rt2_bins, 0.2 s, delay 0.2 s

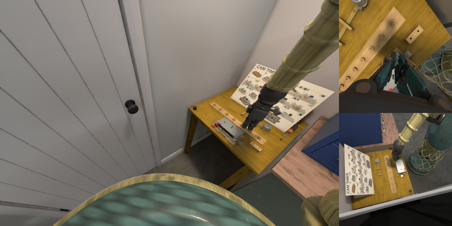R 596 -355 906, -1 -3 -100, -92 38 0, 8. Camera 130 15 1414, 69 12 -72, 17 -98 0

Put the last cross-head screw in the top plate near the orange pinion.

0 152 149 126 127 127 168 240
